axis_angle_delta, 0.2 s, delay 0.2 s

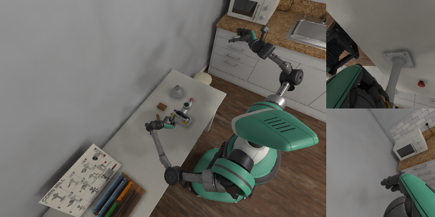R 404 -443 625, 96 6 -27, 6 -100 -2, 96, tips 15 -12 123, 21 106 124, 4 106 125, -13 107 122, -28 104 102. L 522 26 184, 9 -99 -14, 65 -5 76, 0, tips 21 -44 80, 16 -53 126, 6 -44 75, -10 -40 66, -22 -39 59. Base. Camera 157 447 1257, 38 -35 -86, -78 -62 -9

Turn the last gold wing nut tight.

right position: 0.1 0.0 0.0
left position: 1.0 0.1 0.0; rotation: -0.33 -0.69 0.65 0.1; thumb: 0.0 0.0 0.0; index: 0.1 0.9 -0.3; middle: 0.0 0.0 0.1; ring: 0.0 0.0 0.0; little: 0.0 0.0 0.0
base: 0.0 0.0 0.0
